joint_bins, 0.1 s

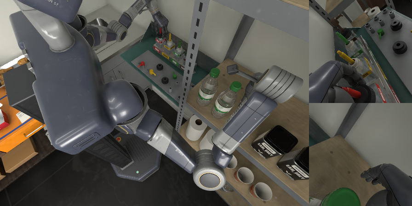R joints 63 69 -42 94 70 -99 -7, 493 -356 1230, 0 0 -100, 94 34 0, 96, tips 15 -12 123, 21 106 124, 4 106 125, -13 107 122, -28 104 102. L joints 33 64 -23 36 58 -102 -93, 584 338 1040, 0 0 -100, -18 98 0, 39, tips 16 -19 124, 24 -72 126, 6 -73 125, -10 -43 56, -22 -41 51. Torso joints 717. Base. Camera 59 -432 1744, 23 43 -87, 82 -57 -7

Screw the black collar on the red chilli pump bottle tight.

128 128 128 128 128 128 128 255 128 128 128 128 128 128 128 128 128 128 128 128 128 128 128 133 113 131 157 120 138 164 110 128 130 128 128 126 128 128 126 128 128 128 128 128 128 128 128 128 128 128
